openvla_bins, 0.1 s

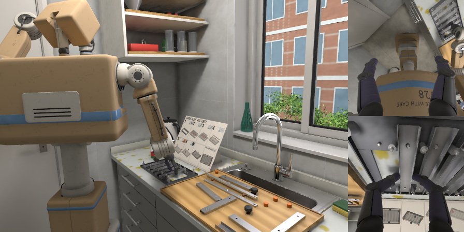R -2 311 1308, 29 90 33, -56 -12 82, 25, tips 0 -21 145, 0 20 146. L -426 -138 1174, 4 98 17, 100 -4 -1, 126, tips 0 75 146, 0 -74 147. Base. Camera 552, -4 -98 -17

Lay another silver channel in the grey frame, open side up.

128 128 128 128 128 128 55 128 128 128 128 128 128 128 128 128 128 128 128 255 128 128 128 128 128 128 128 128 128
